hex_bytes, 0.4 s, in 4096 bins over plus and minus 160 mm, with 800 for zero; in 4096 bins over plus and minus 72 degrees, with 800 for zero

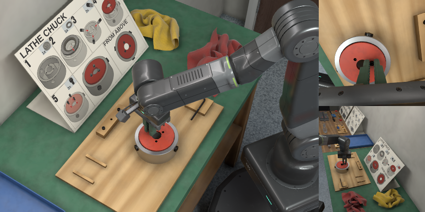R -33 1066 714, 0 100 0, -71 0 70, 9. Camera 1147, -1 80 60, 100 1 0

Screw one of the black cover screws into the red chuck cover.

7FC7FD8027FF806A35D25
